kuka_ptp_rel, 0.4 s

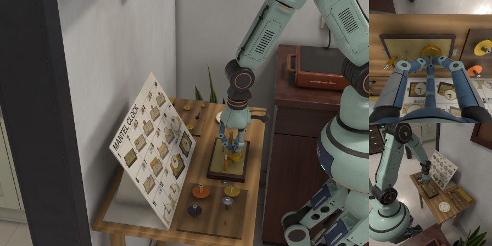R joints -6 19 126 -1 26 -39, 365 40 888, 1 0 -100, 69 72 1, 6, tips 0 -11 147, 10 6 147, -9 5 147. Torso joints 270. Base. Camera 597 1303 1816, -5 -83 -55, -100 6 0

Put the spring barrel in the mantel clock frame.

PTP_REL {A1 0.12, A2 0.79, A3 -0.11, A4 0.02, A5 -0.66, A6 -0.13}
GRIP(0.0)
SET_thumb({thumb_x 1.0, thumb_y -0.8, thumb_z -0.1})
